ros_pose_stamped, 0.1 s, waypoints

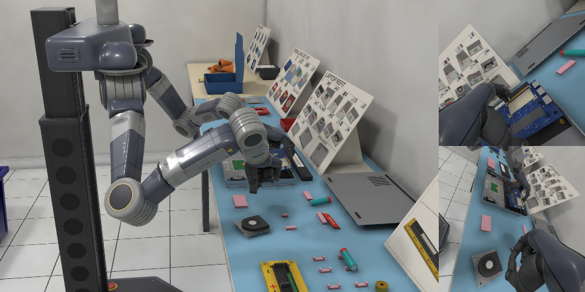R 407 -337 112, 1 0 -100, 49 87 0, 0, tips 17 41 106, 20 50 107, 7 45 63, -10 43 56, -22 42 51. L 529 0 55, 20 2 -98, -98 5 -20, 81, tips 16 1 124, 24 -95 125, 7 -95 125, -10 -43 56, -22 -42 51. Base. Camera 219 -1321 620, 9 93 -36, 100 -10 0
right_pose: {position: {x: 0.4066, y: -0.3367, z: 0.1119}, orientation: {x: 0.255, y: 0.967, z: 0.001, w: 0.003}}
right_gripper: {position: 0.0000}
right_thumb: {thumb_x: 0.0173, thumb_y: 0.0405, thumb_z: 0.1060}
right_index: {index_x: 0.0196, index_y: 0.0502, index_z: 0.1071}
right_middle: {middle_x: 0.0067, middle_y: 0.0449, middle_z: 0.0629}
right_ring: {ring_x: -0.0099, ring_y: 0.0432, ring_z: 0.0558}
right_little: {little_x: -0.0218, little_y: 0.0417, little_z: 0.0510}
left_pose: {position: {x: 0.5293, y: 0.0000, z: 0.0555}, orientation: {x: -0.688, y: 0.719, z: -0.061, w: 0.079}}
left_gripper: {position: 0.0809}
left_thumb: {thumb_x: 0.0156, thumb_y: 0.0011, thumb_z: 0.1243}
left_index: {index_x: 0.0237, index_y: -0.0947, index_z: 0.1250}
left_middle: {middle_x: 0.0067, middle_y: -0.0950, middle_z: 0.1254}
left_ring: {ring_x: -0.0100, ring_y: -0.0429, ring_z: 0.0559}
left_little: {little_x: -0.0221, little_y: -0.0423, little_z: 0.0507}
base: {forward: 0.0000, left: 0.0000, turn_left: 0.000}

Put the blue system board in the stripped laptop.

right_pose: {position: {x: 0.4067, y: -0.3368, z: 0.1119}, orientation: {x: 0.254, y: 0.967, z: 0.002, w: 0.003}}
right_gripper: {position: 0.0005}
right_thumb: {thumb_x: 0.0203, thumb_y: 0.0561, thumb_z: 0.0954}
right_index: {index_x: 0.0225, index_y: 0.0358, index_z: 0.0965}
right_middle: {middle_x: 0.0066, middle_y: 0.0441, middle_z: 0.0635}
right_ring: {ring_x: -0.0100, ring_y: 0.0435, ring_z: 0.0556}
right_little: {little_x: -0.0210, little_y: 0.0407, little_z: 0.0516}
left_pose: {position: {x: 0.5279, y: 0.0041, z: 0.0513}, orientation: {x: -0.699, y: 0.708, z: -0.081, w: 0.061}}
left_gripper: {position: 0.0660}
left_thumb: {thumb_x: 0.0151, thumb_y: -0.0099, thumb_z: 0.1249}
left_index: {index_x: 0.0232, index_y: -0.0912, index_z: 0.1255}
left_middle: {middle_x: 0.0066, middle_y: -0.0910, middle_z: 0.1254}
left_ring: {ring_x: -0.0103, ring_y: -0.0422, ring_z: 0.0560}
left_little: {little_x: -0.0217, little_y: -0.0423, little_z: 0.0506}
base: {forward: 0.0000, left: -0.0003, turn_left: 0.000}
